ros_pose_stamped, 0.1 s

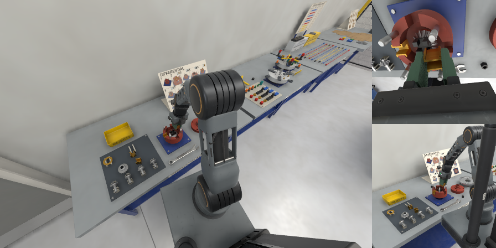R 464 4 984, 8 16 -98, 21 -97 -14, 25. Base. Camera 11 136 1564, 58 -25 -77, -39 -92 0
pose: {position: {x: 0.4637, y: 0.0041, z: 0.9840}, orientation: {x: -0.991, y: -0.102, z: -0.047, w: 0.078}}
gripper: {position: 0.0248}
base: {forward: 0.0000, left: 0.0000, turn_left: 0.000}

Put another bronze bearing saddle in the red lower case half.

pose: {position: {x: 0.4689, y: -0.0187, z: 0.9786}, orientation: {x: -0.990, y: -0.103, z: -0.052, w: 0.078}}
gripper: {position: 0.0000}
